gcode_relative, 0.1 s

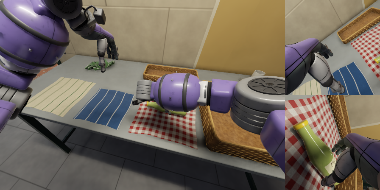R 577 -22 50, 1 -61 -80, 100 0 0, 78, tips 15 0 124, 21 93 126, 4 93 126, -13 94 122. L 530 241 277, 0 0 -100, -100 0 0, 87, tips 15 4 124, 21 -97 126, 4 -98 125, -12 -99 122. Base. Head 14 43. Camera 180 21 471, 71 18 -68, 25 -97 0

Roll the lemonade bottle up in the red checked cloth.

T1 G91 G1 X-2.9 Y-2.7 Z11.5 A0.5 B0.0 C0.0 S74.1
T1 M100 (thumb) 0.2 3.7 0.0
T1 M100 (index) 0.0 -1.8 0.0
T1 M100 (middle) 0.0 -1.8 0.0
T1 M100 (ring) 0.0 -2.8 0.0
T2 G91 G1 X-1.8 Y-1.5 Z-3.8 A0.0 B0.0 C0.0 S66.4
T2 M100 (thumb) 0.0 -4.5 0.4
T2 M100 (index) 0.0 2.8 0.3
T2 M100 (middle) 0.0 4.4 0.0
T2 M100 (ring) 0.0 4.3 0.0
